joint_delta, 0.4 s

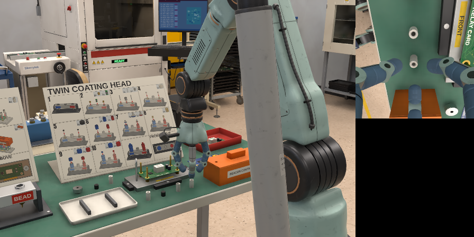R joints 15 8 124 4 38 28, 346 -93 917, 0 0 -100, 69 -72 0, 36, tips 0 -26 147, 22 13 147, -23 13 147. Torso joints 227. Base. Camera -362 715 1394, 66 -70 -29, -73 -69 0

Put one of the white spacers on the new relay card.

R502499504500498481499t500500500i500500500m500500500 B500500500
